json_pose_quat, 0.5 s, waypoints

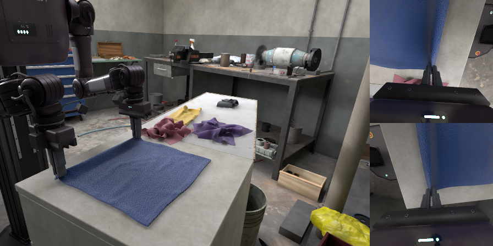R 401 -169 833, 5 0 -100, 100 -4 5, 4. L 418 128 832, 5 -1 -100, -100 3 -5, 4. Base. Camera 901 -492 1160, -40 85 -34, 90 44 4
{"right": {"position": [0.401, -0.169, 0.833], "rotation": [0.018, 0.722, 0.691, 0.018], "gripper": 0.004}, "left": {"position": [0.418, 0.128, 0.832], "rotation": [0.017, -0.695, 0.719, -0.020], "gripper": 0.004}, "base": [0.000, 0.000, 0.000]}

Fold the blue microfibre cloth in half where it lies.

{"right": {"position": [0.417, -0.170, 0.880], "rotation": [0.063, 0.719, 0.689, 0.065]}, "left": {"position": [0.434, 0.128, 0.881], "rotation": [0.064, -0.692, 0.716, -0.061]}}
